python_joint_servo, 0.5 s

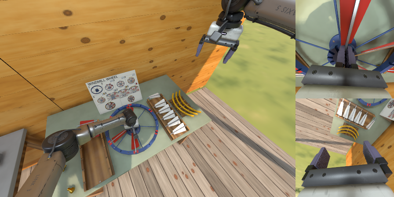R joints 128 30 -123 64 -57 96 -121, 616 -287 605, 0 0 -100, 55 83 -1, 94. L joints 64 21 -93 76 71 -74 68, 536 90 91, -5 0 -100, -16 99 1, 6. Torso joints 483. Base. Head -3 52. Camera 235 -4 820, 62 -4 -78, -6 -100 0
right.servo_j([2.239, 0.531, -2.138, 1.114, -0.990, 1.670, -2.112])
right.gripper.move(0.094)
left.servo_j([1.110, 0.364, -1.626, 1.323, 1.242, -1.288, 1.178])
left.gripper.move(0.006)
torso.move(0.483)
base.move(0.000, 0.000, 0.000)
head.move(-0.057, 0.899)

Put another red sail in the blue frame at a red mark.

left.servo_j([1.098, 0.361, -1.631, 1.312, 1.213, -1.262, 1.180])
left.gripper.move(0.000)
